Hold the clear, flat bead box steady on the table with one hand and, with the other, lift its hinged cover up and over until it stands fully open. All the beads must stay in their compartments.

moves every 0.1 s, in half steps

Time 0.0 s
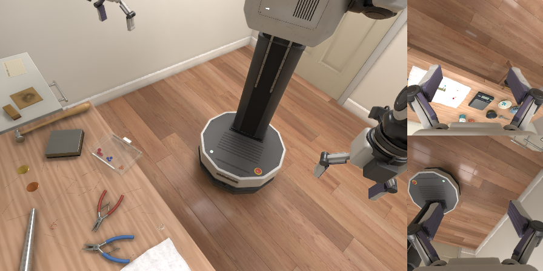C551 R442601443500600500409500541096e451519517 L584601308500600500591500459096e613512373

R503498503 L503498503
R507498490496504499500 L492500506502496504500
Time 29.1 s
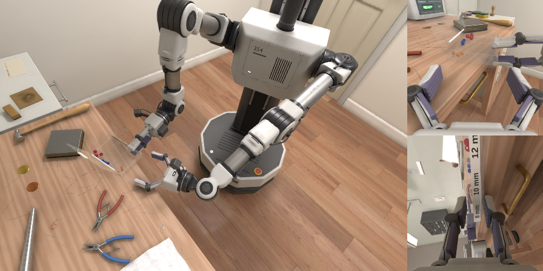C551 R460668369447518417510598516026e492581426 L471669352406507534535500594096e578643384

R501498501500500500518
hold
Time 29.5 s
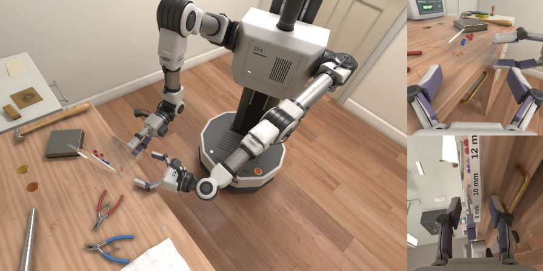C551 R460668369447518417510598516045e492581427 L471669351406507534535500594096e578643384

R507494507 L511494505
R515492520 L523486502
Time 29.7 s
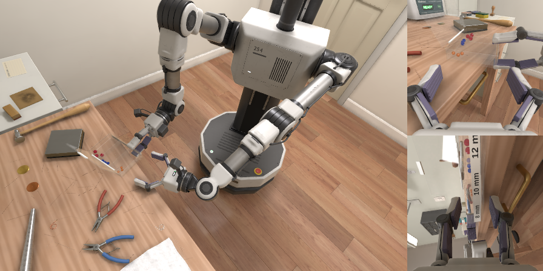C551 R461668369447518417510598516045e492580427 L471669352406507534535500594096e578641384

R523488533500500500526 L540476499500502500500
R531484546 L555468497
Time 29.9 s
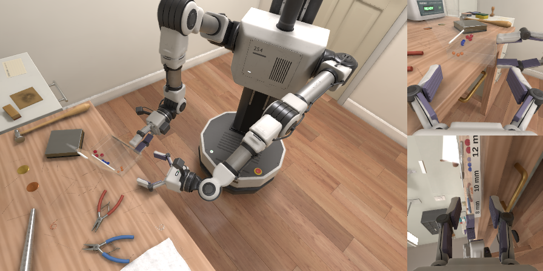C551 R463667372447519417510598516048e493579427 L474667351406507535535500594096e578631383

R535476553500500500540 L565464496
R536470554499500501530 L565464496500500500500
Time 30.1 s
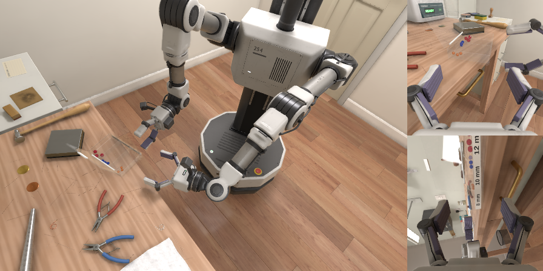C551 R466665377447519417510598516088e494577428 L480664350406507535535500594096e579621382

R532468547 L556468496
R526472536 L544476498
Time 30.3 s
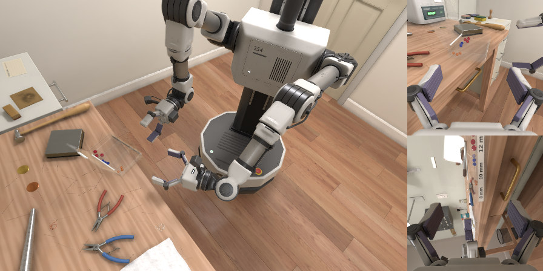C551 R469662383447518417510598516096e496574429 L486661350406507534534500594096e580613381

R516480521 L527484498
R507490510 L513492501
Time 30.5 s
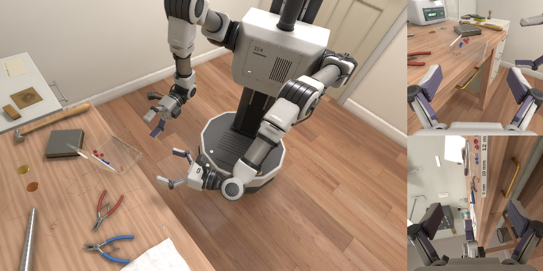C551 R471660385447518417510598515096e497572430 L489659349406507534534500594096e581610381

hold
hold
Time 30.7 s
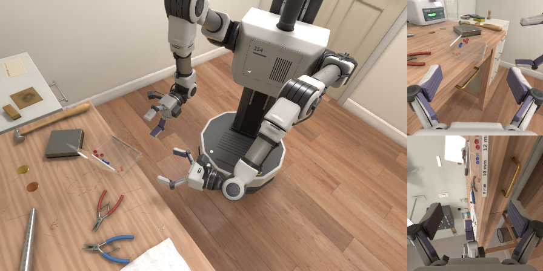C551 R471660385447518417510598515096e497572430 L489659349406507535535500594096e581609381

hold
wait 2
L501498499
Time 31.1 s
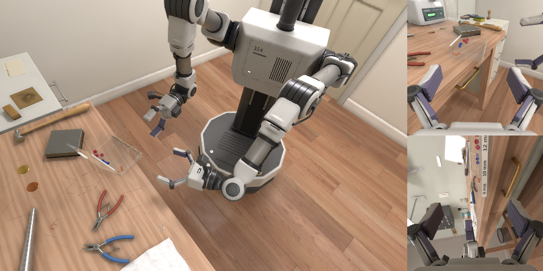C551 R471660385447518417510598515096e497572430 L489659350407507535535500594096e581609381

L500500497
hold
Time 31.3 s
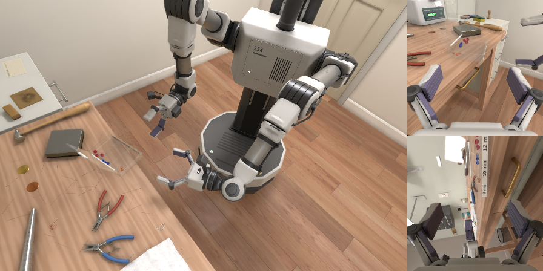C551 R471660385447518417510598515096e497572430 L489659349407507535535500594096e582610381

hold
hold
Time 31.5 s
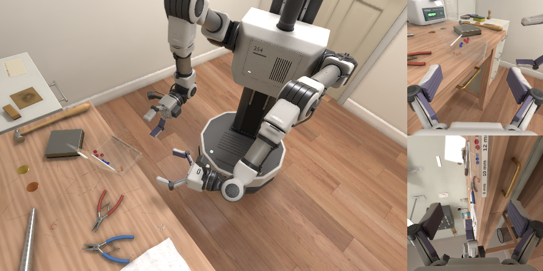C551 R471660385447518417510598515096e497572430 L489659349407507535535500594096e582610380

hold
hold
